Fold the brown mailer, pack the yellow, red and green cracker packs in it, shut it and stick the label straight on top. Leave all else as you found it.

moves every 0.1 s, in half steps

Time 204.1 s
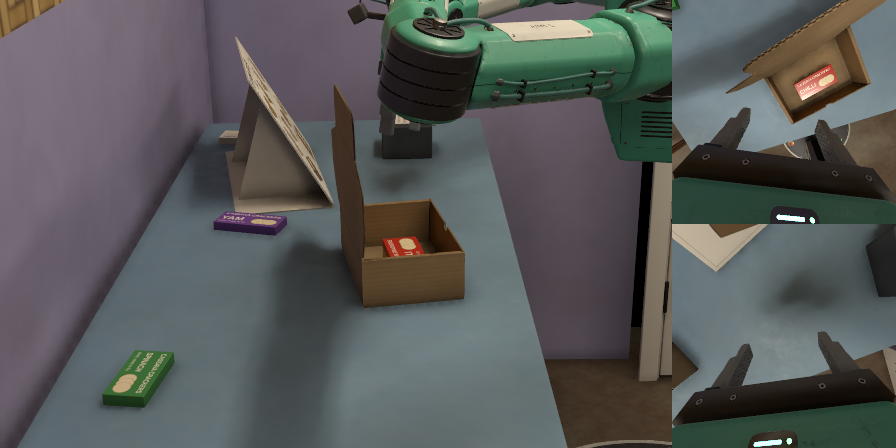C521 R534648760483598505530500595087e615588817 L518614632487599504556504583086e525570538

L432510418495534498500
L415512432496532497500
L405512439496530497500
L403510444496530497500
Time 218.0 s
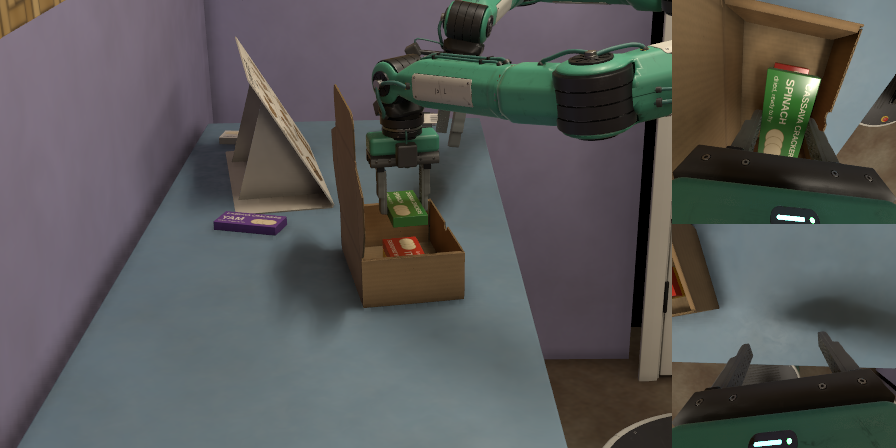C521 R545648731483598497485501599087e594588818 L520658659500600500599500514056e581591589

L504544498
L504564498500498500500
L502564499
L502552499
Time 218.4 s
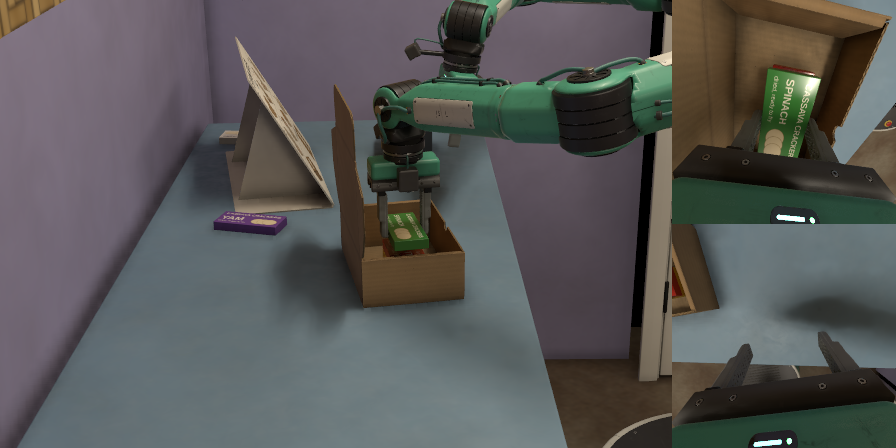C521 R545648731483598497485501599087e594588818 L521668659500600500599500515056e581598590

L502532499500500500517
L503514496
hold
hold
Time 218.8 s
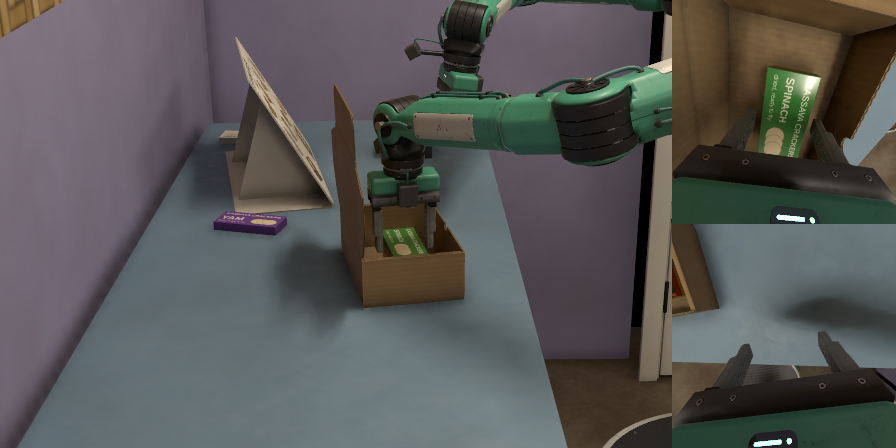C521 R545648731483598497485501599087e594588818 L521674659500600500599500515073e582601591

L502498499
hold
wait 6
R501472497500494500500 L504478498e497484499
R495450494499484498492 L504454498
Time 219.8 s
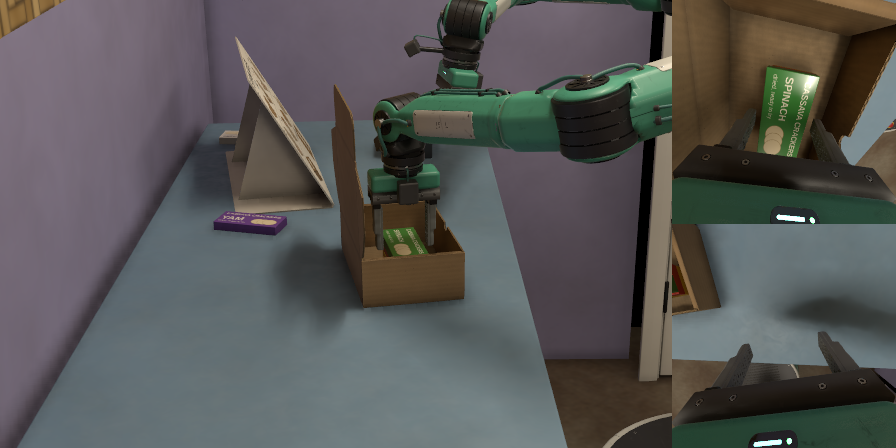C521 R544645731483598496482501598087e594587818 L521672659500600500599500515073e581600591

R470444482497468499500 L503430496
R445454468495452498493 L504420498
R429464458495444498500 L501424497
R426468457493442499493 L504434498500500500497
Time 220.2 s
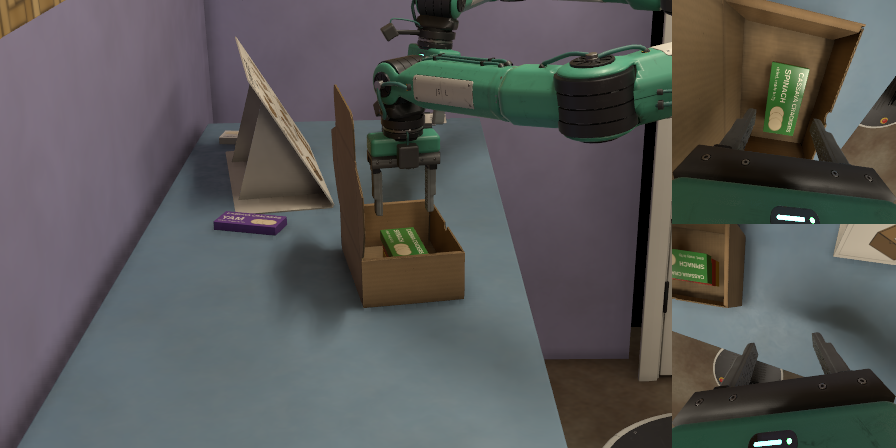C521 R532636725488598487450505587066e588585813 L521657659500600500599500515073e581592588

R428470456494442501500 L513426500e497460495
R429468458492442502494 L526410502500500500496e499448489
R429468458493442504500 L536400504
R430470460491442505493e454494443 L542402503500500500496
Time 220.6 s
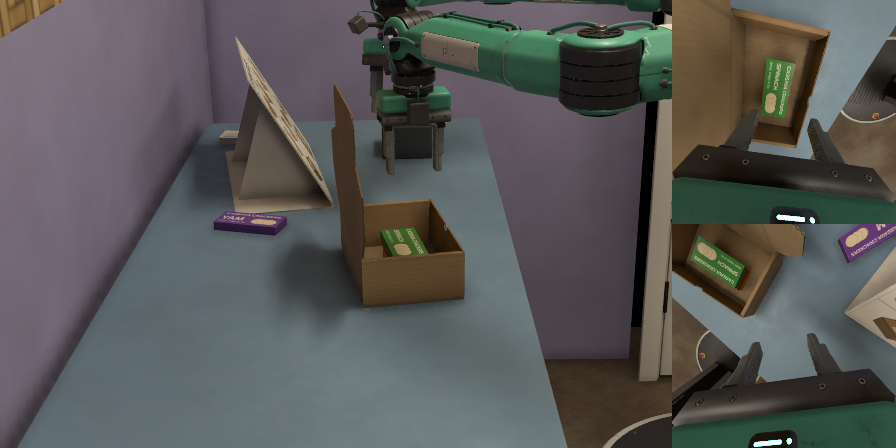C521 R519631717493598479422508562060e579584803 L525641660500600500599500515066e581582585

R426468457489442506500 L545400504
R427470459489442508493 L545400504500500500495
R429468458487442509500 L539398505e504446495
R431472459487444509494 L526400502501500497494e504446500
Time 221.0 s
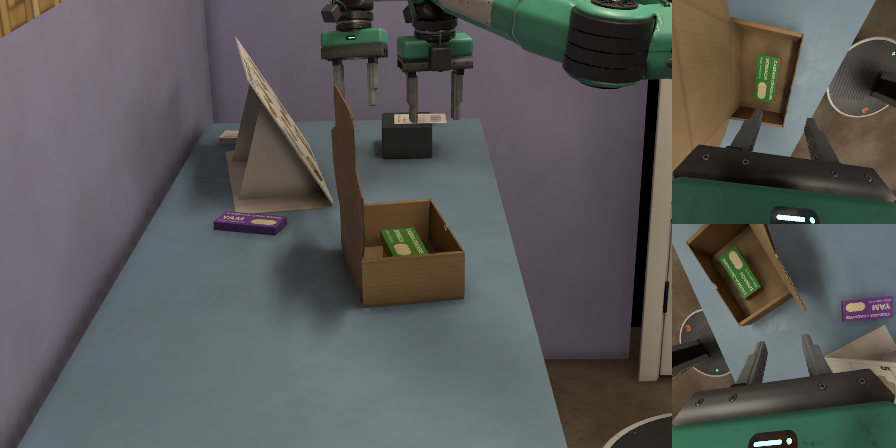C521 R501624708501595468402508519040e570583790 L533617661499600500599501515051e583572582

R431478459488446511500 L495404498
R438492463488448511500 L461416491500502500496
R461516477490462507500 L431436489
R485536492496480505500 L411456485500500500496
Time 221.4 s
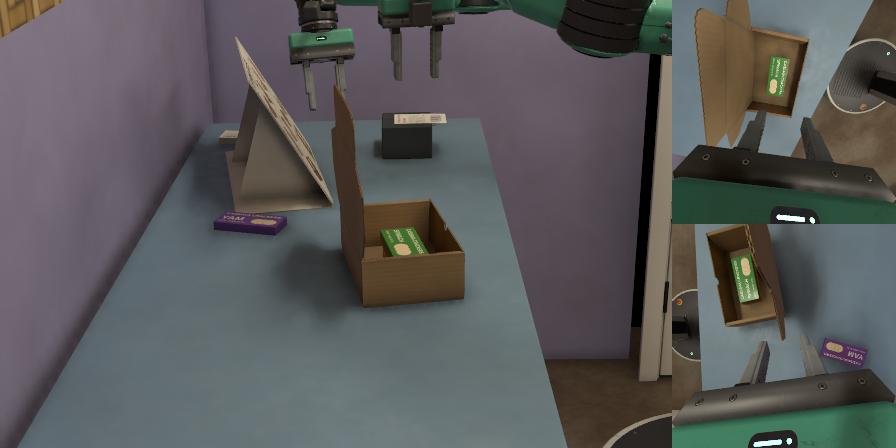C521 R490625701508592462401503487040e564584776 L523601659500600500599500514043e582563587

R500530500499492503500 L403472487
L399478487500500500496e485482584
L402490486
L413500484
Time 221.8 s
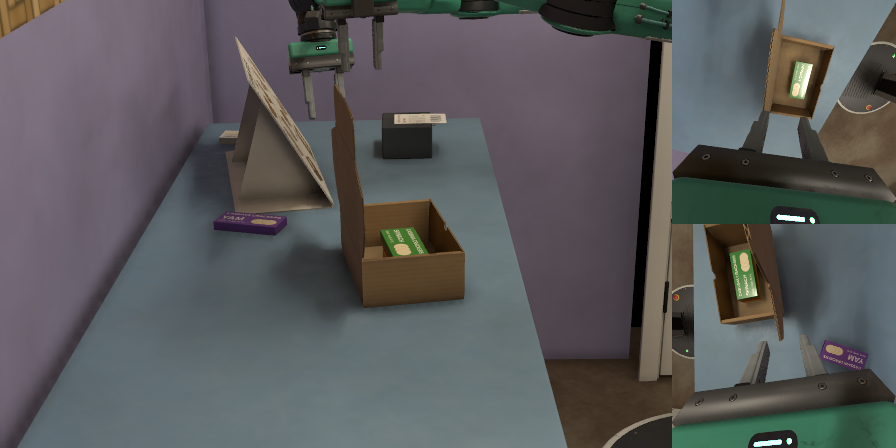C521 R490627702508592462401502485040e563586775 L502598656501600501599498515039e579560603

L447524489
L481538494
L500530496
hold
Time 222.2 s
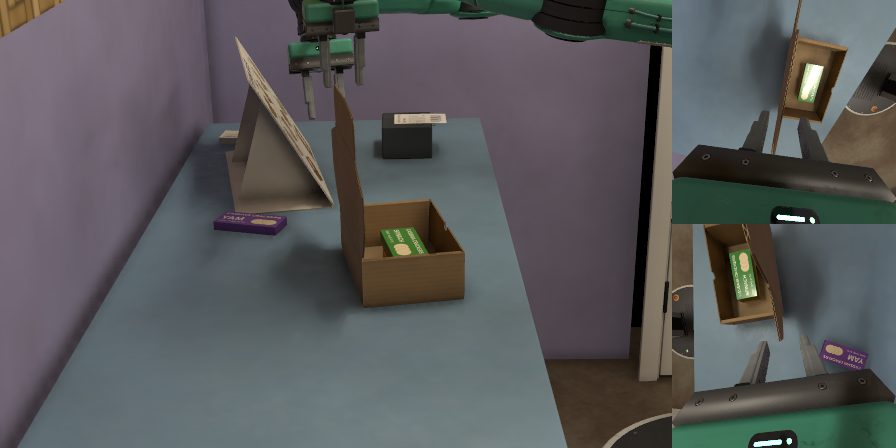C521 R490627702508592462401502485040e563586775 L497603656501600500599499515039e578563610

L504500498
hold
hold
hold
R504498498
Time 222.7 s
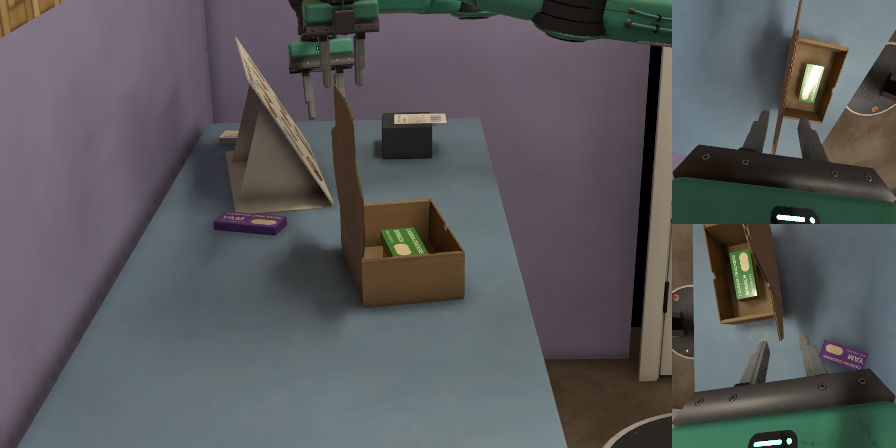C521 R490627702508592462401502485040e563586775 L497604656501600500599499515039e578563610

L505498497
hold
hold
hold
R505510493499500503497 L505514497
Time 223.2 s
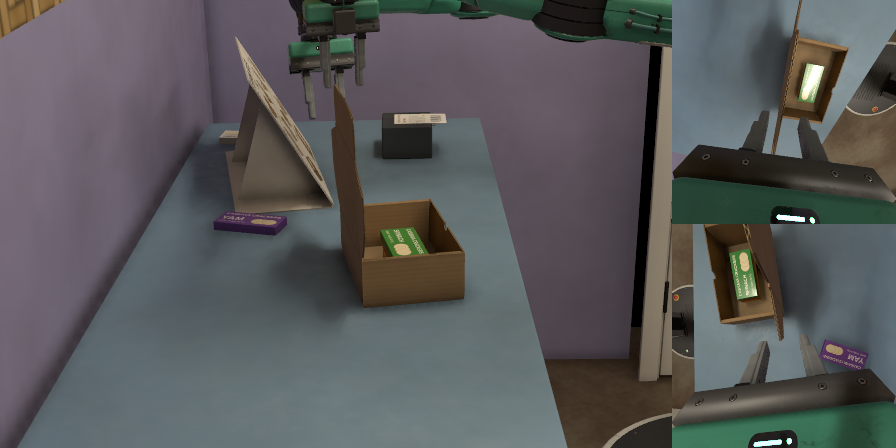C521 R490627702508592462401502485040e564586775 L497604656501600500599499515039e578563610

R509526486498500505500 L507532496501500502496
R511542478498502505500 L509550495
R512546476499502507496 L509558495
R511542478 L510554497500502500500e496528493
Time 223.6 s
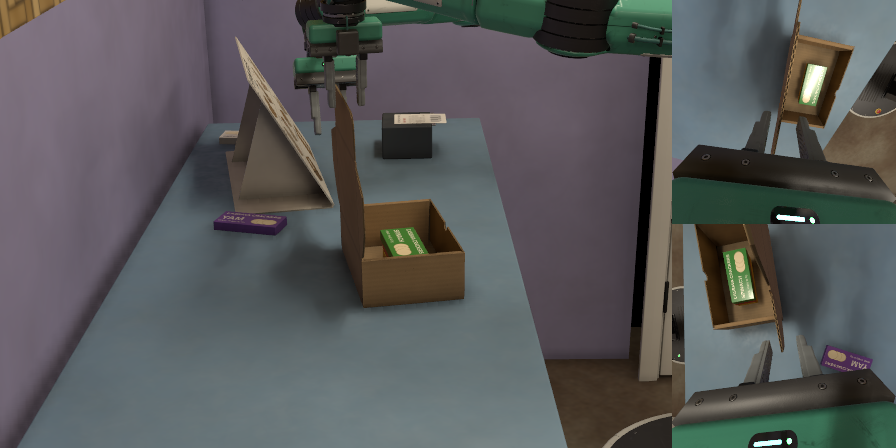C521 R492635698504592461401498486033e564591777 L498613655500600500599500515035e577569605

R510532484500500504467 L508538498500502500465e497516499
R508518489 L506518499
hold
hold
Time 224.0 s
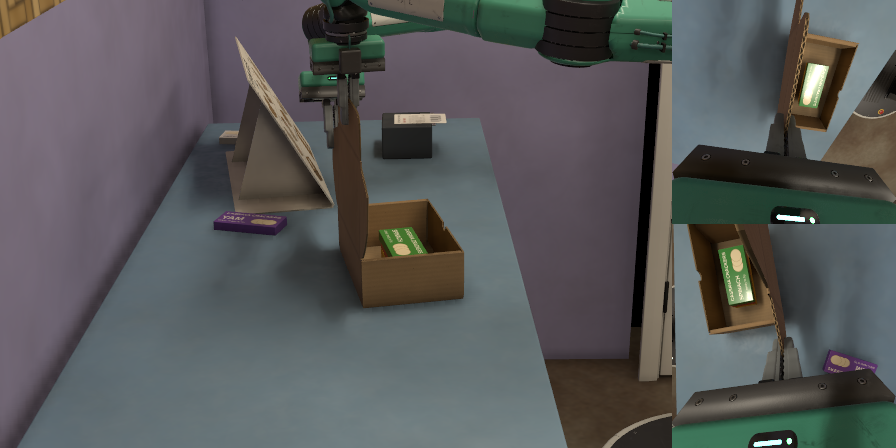C521 R493640696502592461401496486002e565593777 L499618655500600500599500514002e577570604

L504500498499500503500
L511502499498500522500
L518502500494502541500
L524504499492502554500
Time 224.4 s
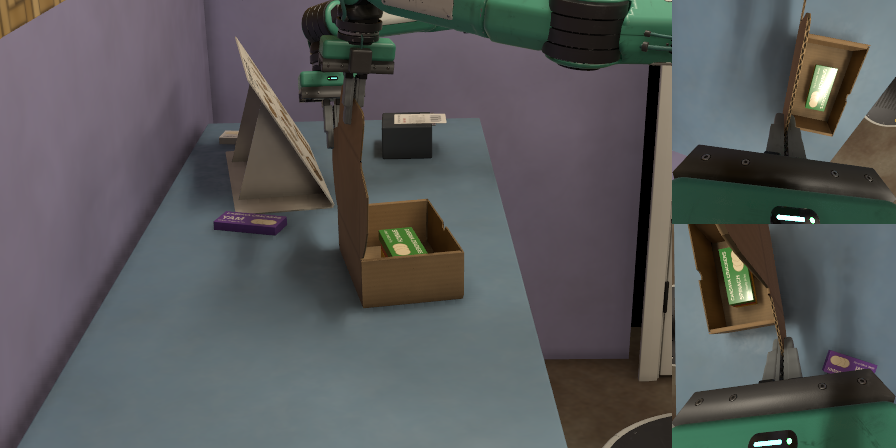C521 R493640696502592461401496485002e565593777 L500619655484599498598516515002e579570595

L522506500491502557500
L520508499491502557500
L518510500491502557500
L515510499491502557500e515500463
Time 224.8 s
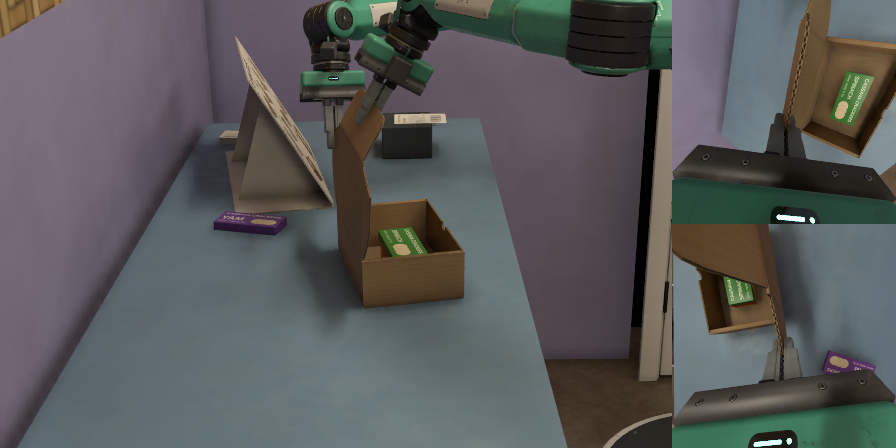C521 R493640696501592461401495485002e565593777 L503619656450586492585551513002e583569581

L514512497491502557500
L512514498491502557500
L510514497491502557500
L510516497491502557500
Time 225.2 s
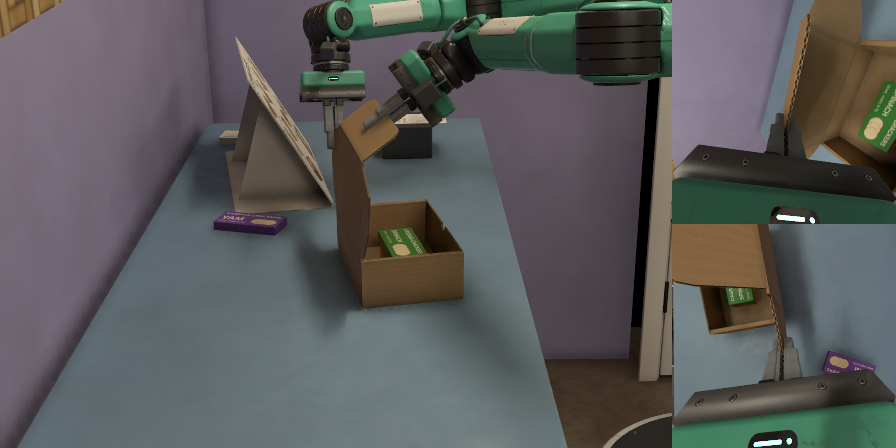C521 R493640696501592461401495485002e565593777 L506622656415552488551585508002e584573578

L507516496491500557500
L505516497493500556500
Re499502494 L504516495493500556500e491550523
L502516495491498557500e491550530
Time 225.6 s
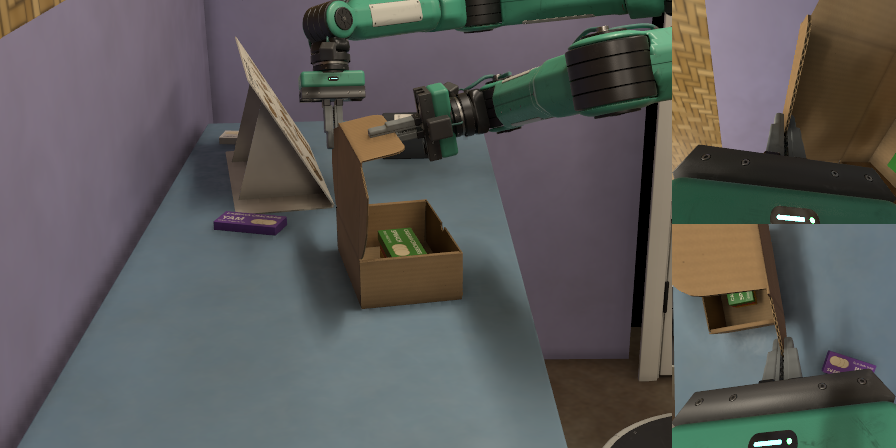C521 R493640696501592461401495485002e565593777 L507625656402511487511599502002e583583581

L500516496491498557500e491552534
L499514494494498557500e492558540
L497514495494498557500e497570538
L500510496495498547500e503570528
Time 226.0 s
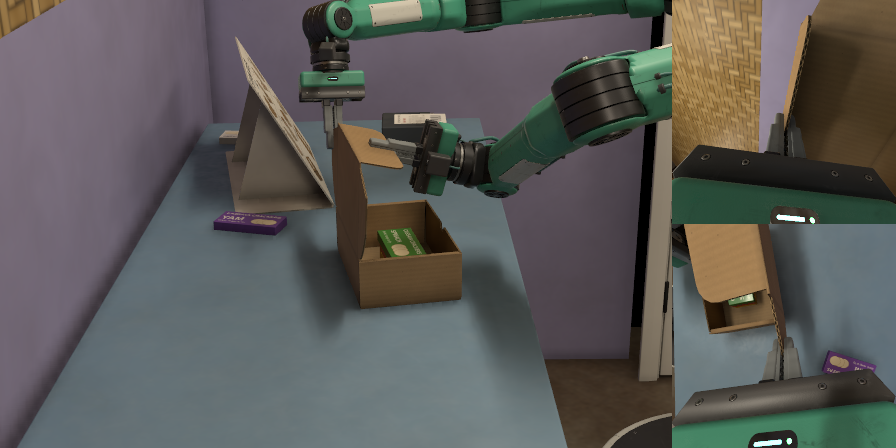C521 R493640696501592461401495486002e565593776 L507629657406469488470595496002e581595588

L502504495498498526500e505548513
hold
hold
hold
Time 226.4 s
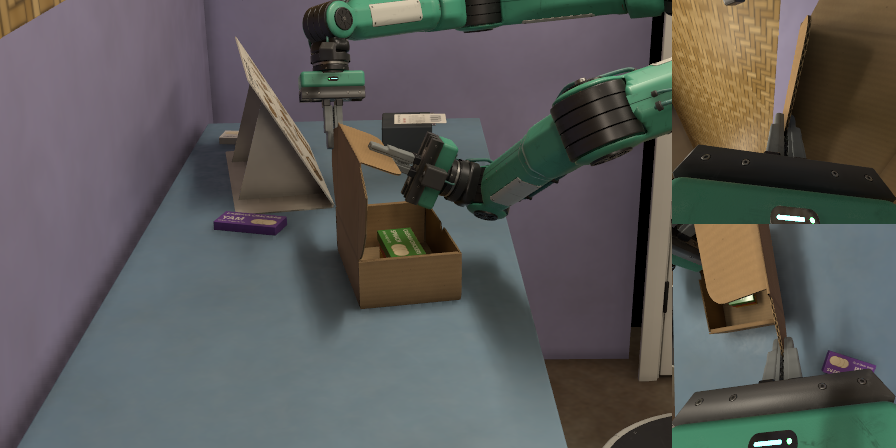C521 R493640696501592461401495485002e565593777 L507629657409459489460591494002e582600589

L503492494505498479536
L507486496508498460500
L520486499507498462500e505472470
L531490504503500476500e502478483
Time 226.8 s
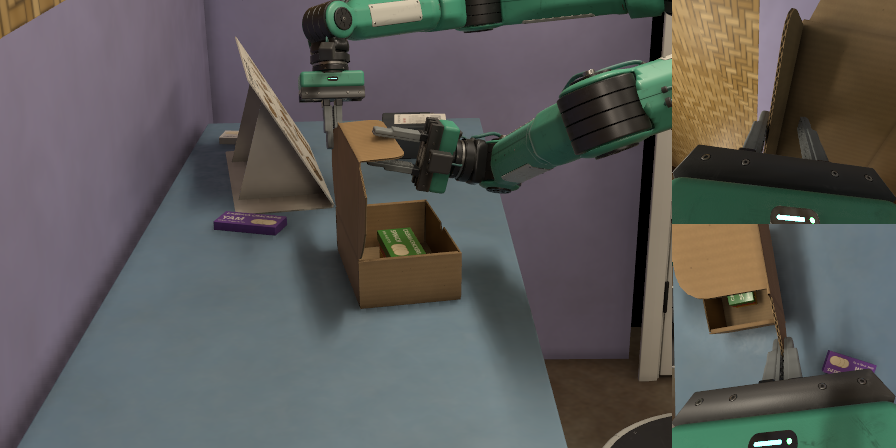C521 R493640696501592461401495486002e565593777 L508628656403479487479598497038e583595584

L547492507503500480500e504486482
L560490507503500476500e505484479
R503500501 L570488509504500473500e506488481
L567486503506500472500e507486478
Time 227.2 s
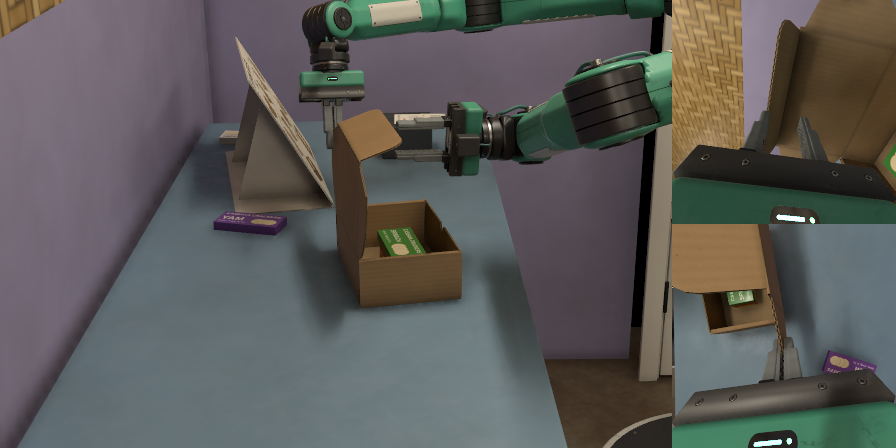C521 R492640696501592461401496486002e565593777 L520626658401497487497600499038e584592580

L544492486506502472500
R503500501500500500500 L522496464508504471500
L512498440511506465500
L517496424515510456500e559462397
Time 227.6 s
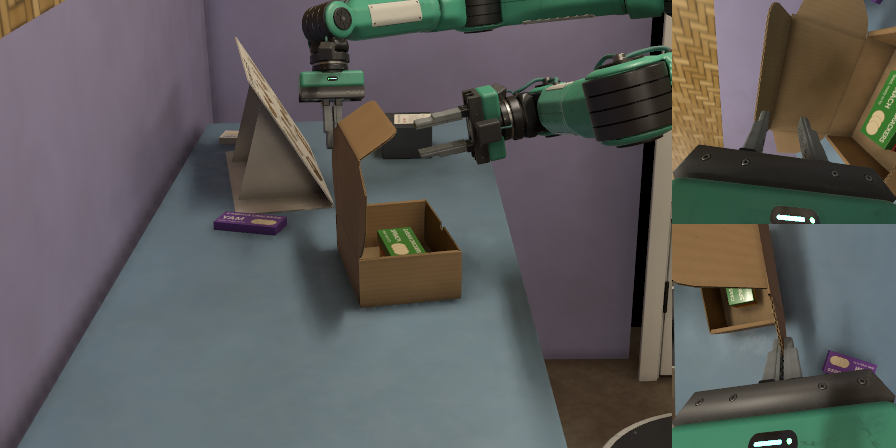C521 R492640696502592460401496486002e565593777 L526625651403520490520598505038e589588569

L519496416518510452500e570448391
L522496416517510451500
L517498421516510449500
L510494425516512449500
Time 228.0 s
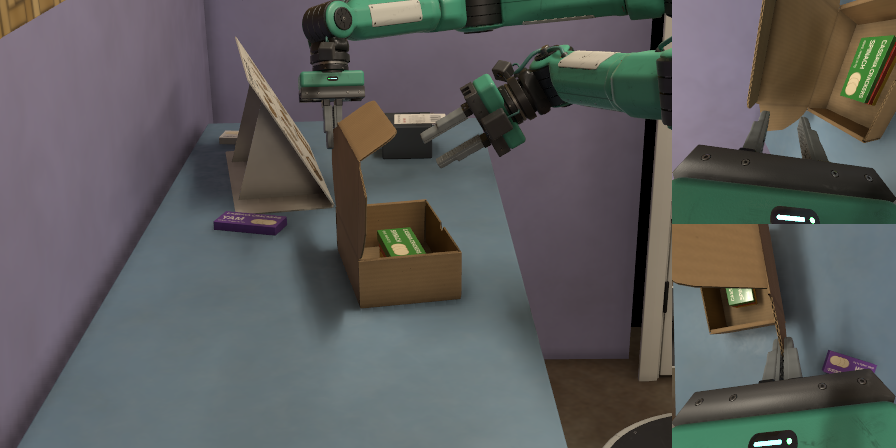C521 R493640696501592461401495486002e565594777 L530625634416554501553584514038e605578547

L498498431519512450500
L486496439519510450500
L471498448519510450500
L456496455519512450500
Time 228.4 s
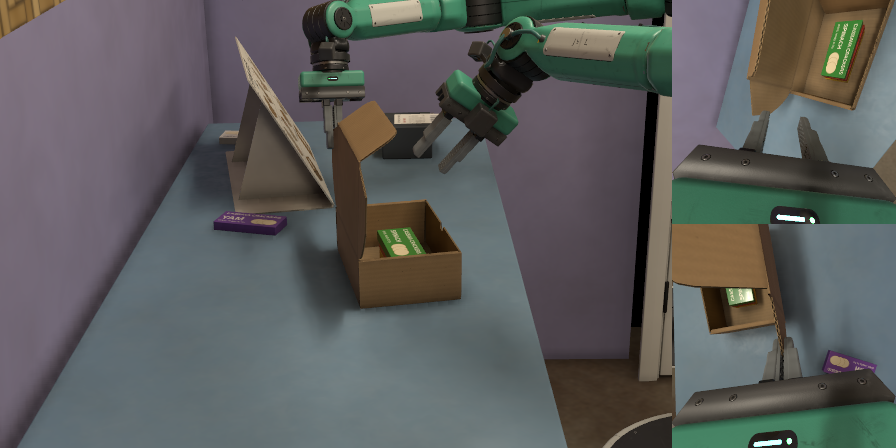C521 R493640696501592461401495486002e565594777 L526624620441579515580557518038e615571538

L440496463519512450500
L432496470519512450500e444500547
L427498473520512451500
L433500476519510454500
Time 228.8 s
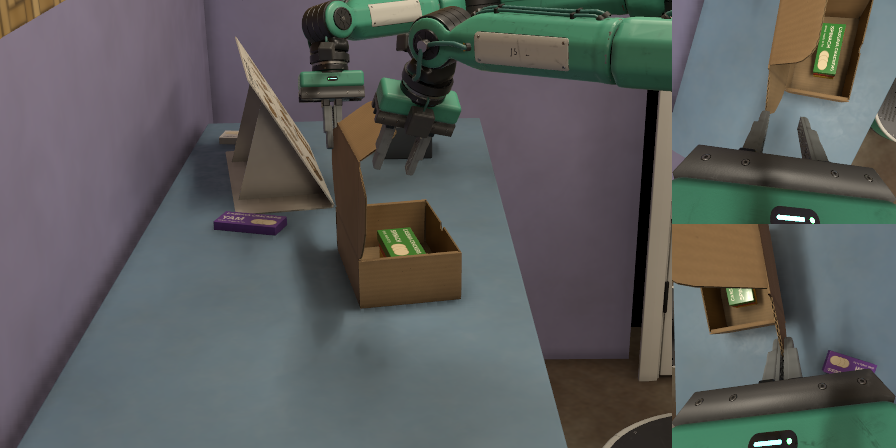C521 R492640696502592461401496486002e565593777 L514624613470591529595526517038e606570546

L459516485515508468500
L481528494509504482500
L498524496
hold
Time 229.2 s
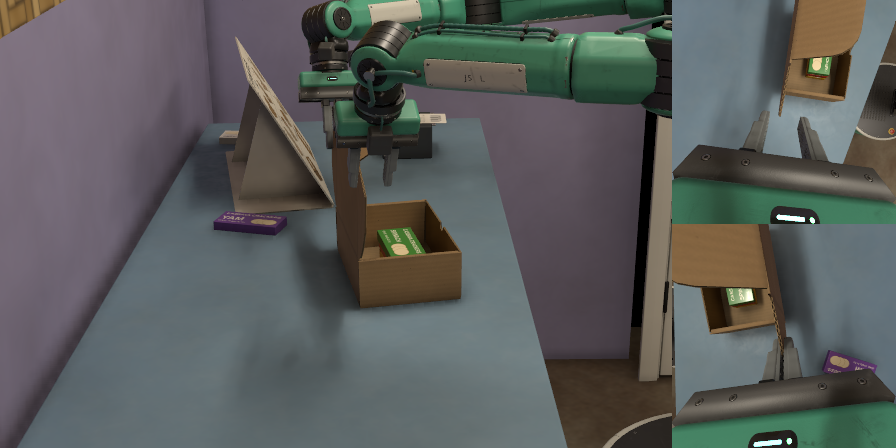C521 R492640696502592461401496486002e565593777 L506628610491592539599504514038e598575554

hold
L502498499500500500500
hold
hold
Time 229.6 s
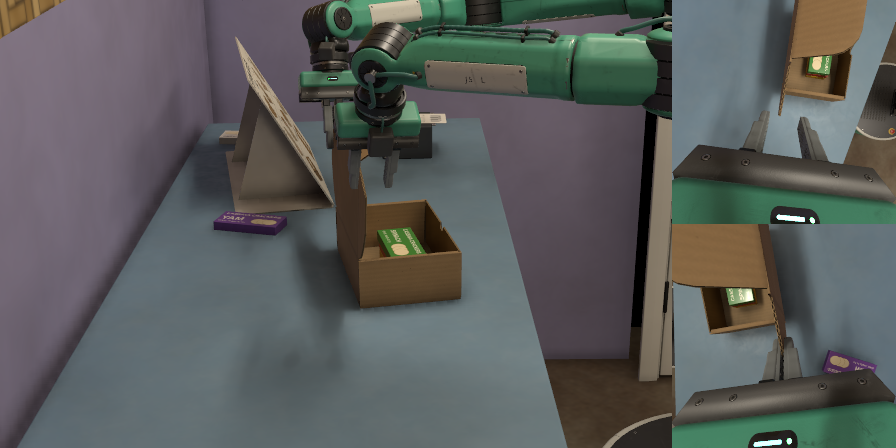C521 R492640696501592461401496486002e565593777 L506629610491592539599504514038e598576554

hold
hold
L501496502
L500496504
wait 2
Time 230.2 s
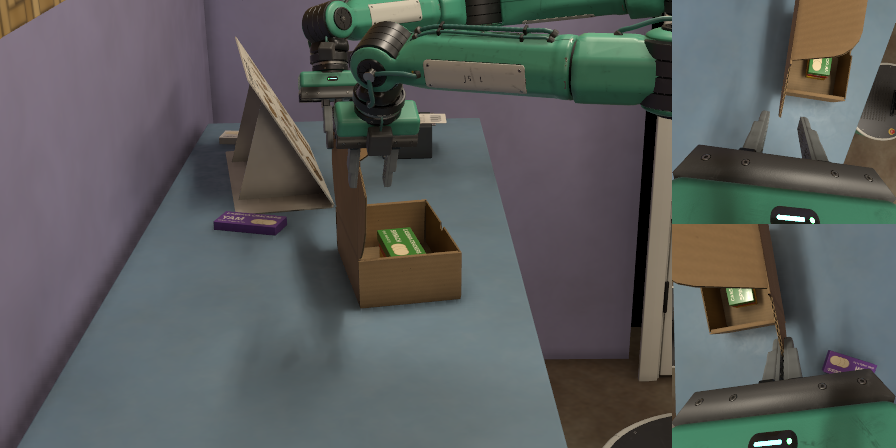C521 R492640696501592461401496486002e565593777 L506629610491592539599504514038e598575555

hold
L500512504
L498526510499498503496
L496540518e492518511
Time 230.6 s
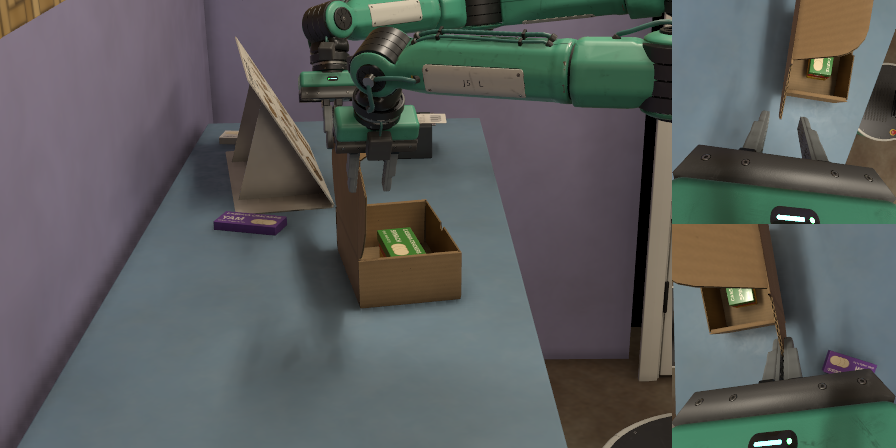C521 R492640696501592461401496486002e565593777 L506631611490592538599505514035e598577555

L495548521499498503500e487520514
L496546518499498503500e487520514
L498536513499498503466
L499514507
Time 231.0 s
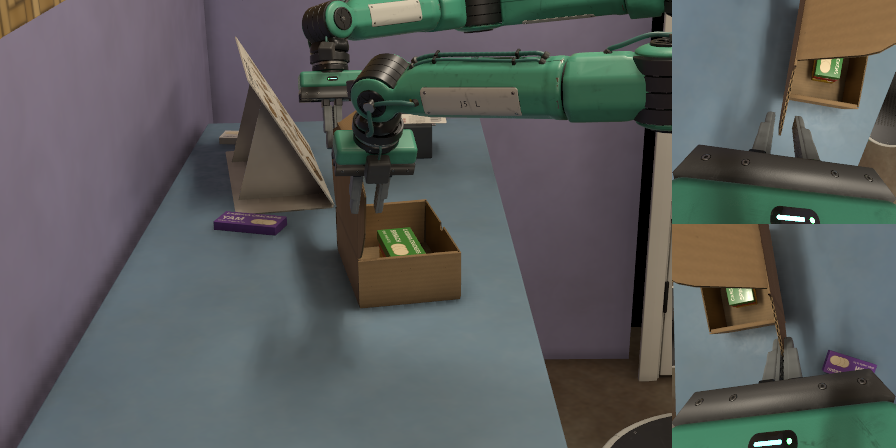C521 R492640696502592461401496486002e565593777 L504641615488592538599507516013e596580557

hold
hold
R502500499499502498500 L501498502500498500500
R500500496499514498500 L505498504502484499500
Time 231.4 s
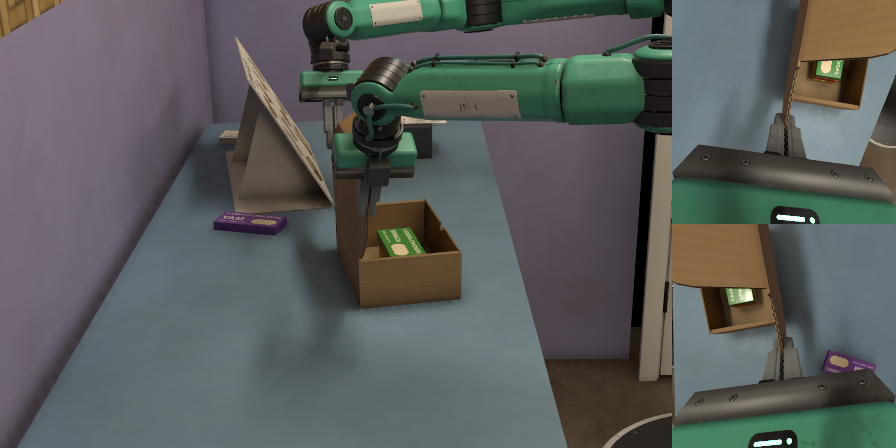C521 R492640696501592461401495486002e565593777 L504641615488592538598506516002e596581557

R498500492499528498500e500496500 L510498506501468497500
R503500492499536498500 L513498507503462496500
R510500493500540496500 L514500509502460495500
R512500494500542496500 L513498511502460495500
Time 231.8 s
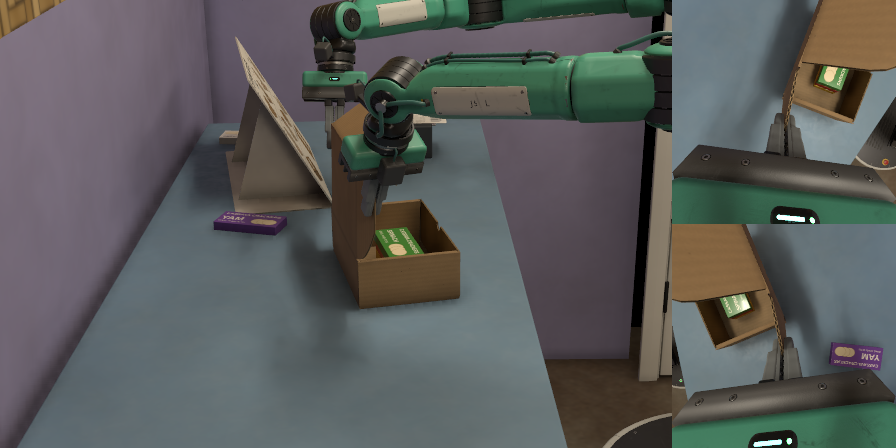C521 R493640695494592461400497509002e566592780 L506641615481592535591503541002e599579553

R514500493500542496500 L513498511502458495500e504484495
R520500490499548498500 L515500517501452497500e506480495
R525502487498556501500 L519500519501446502500e506474495
R528502485497560504500 L525502523501442502500e505470497
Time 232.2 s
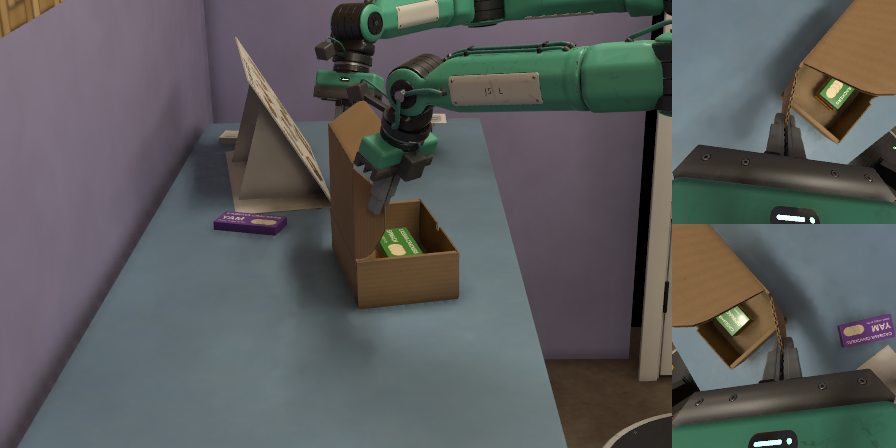C521 R496640694482592465410499543002e568592784 L509641618471591528572502569002e601574551

R528502485497560504500 L524502524501440502500
R525502483496560505500 L519504524502440504500
R523504479494558505500e494498489 L517504525503440505500
R523504479494558505500 L517504525503440505500
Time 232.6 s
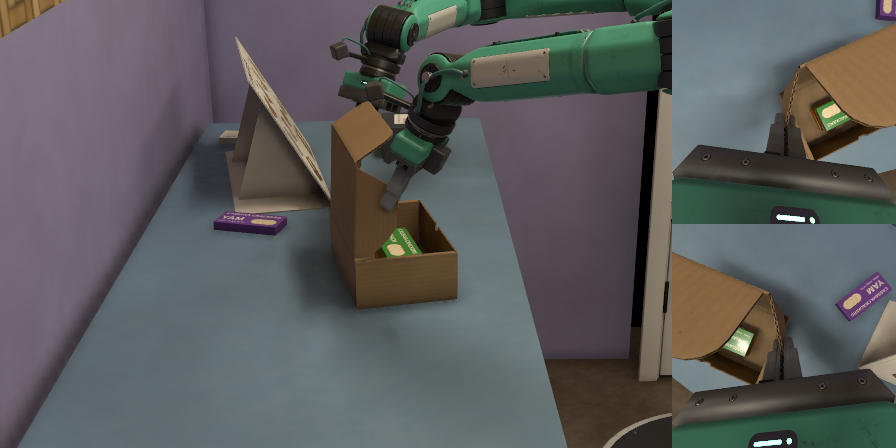C521 R501640691465590474436497577002e569591786 L513642622457589513536503593002e601568552

R523504479494560505500 L517504525503440505500
R518504479493558508500 L513506525505444506500
R517504480491554509500 L509506522506448508500
R515506481489552510500 L509508522506448511500
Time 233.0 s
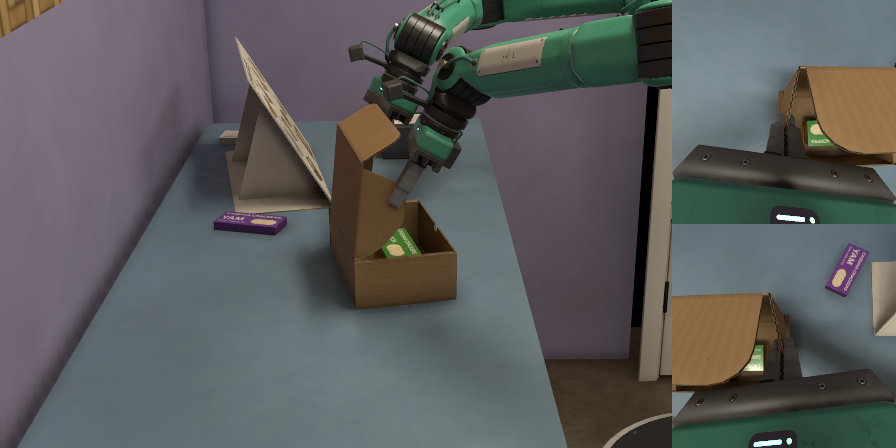C521 R505641687453587486468498595002e566593780 L515642627450587499500502600002e596568558

R514506484490550512500e489514465 L511508521506450512500e473510539
R519512488493536522500 L517514516501466520500e479512529
R524520494498520530500 L523522510496482527500e488516515
R528524497500512534500 L528526510493490531500
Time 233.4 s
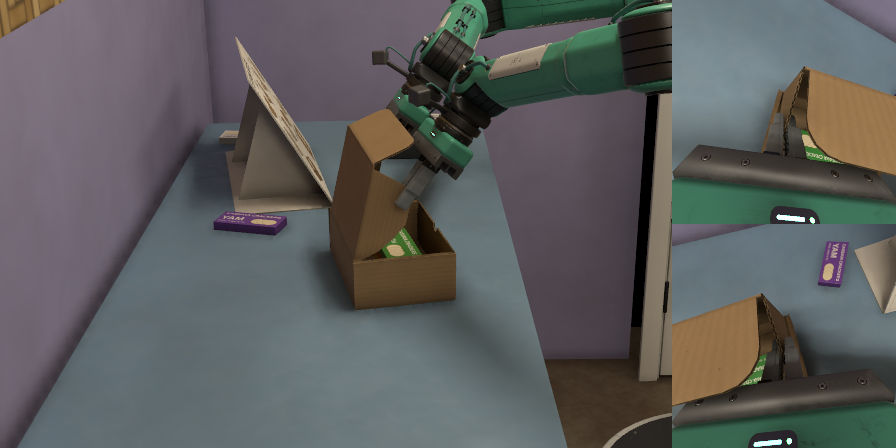C521 R508643685440579491494507600004e567597780 L517644630440579488473495596003e594570560

R526526498501510531500 L527528508492490529500
R521528501501510531500 L523530509492492529500
R519530501499508532500 L522532507492496531500
R519530501499508532500e505536488 L519532506492496531500e486546521
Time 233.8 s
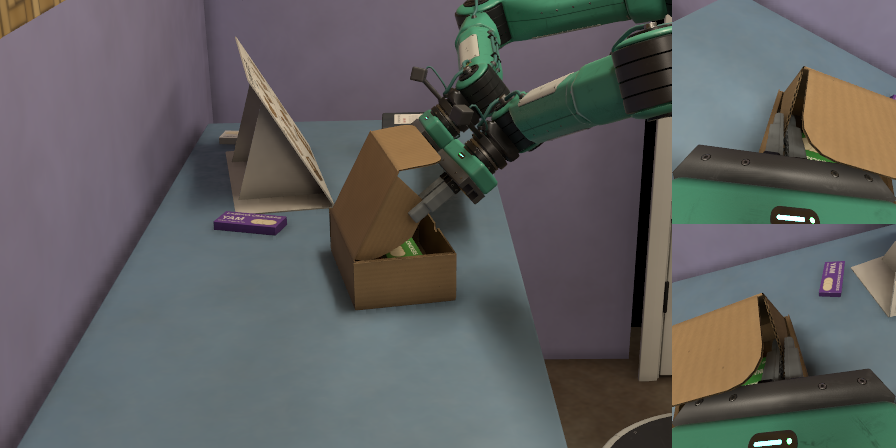C521 R513648685421560490495509599004e570605782 L522649631422560483472491596003e593579561

R517532502499508532500e498518483 L518534504493496531500e485546524
R514532502499506532500e508542485 L517534502492496531500e486550525
R513534502499504532500e514558488 L517534502492498531500e490554528
R512532505500504530500e514550488 L514534502491500530500e488552524
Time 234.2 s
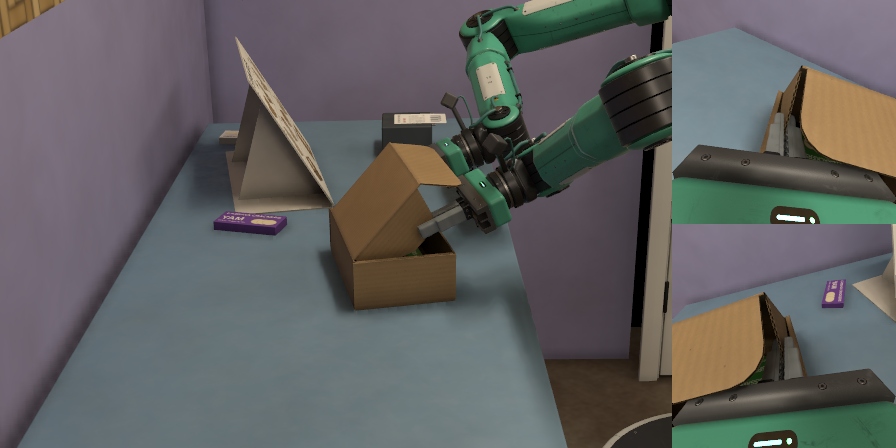C521 R516655685407534488491510599003e572613782 L525656632408534481476489597003e591588565

R507528505502502526500 L511530499490500523500
R505522504502502517500 L508522498492502515500
R503514505502502508500 L505514497496502509500e506532499
R502508504501502502500 L504508498
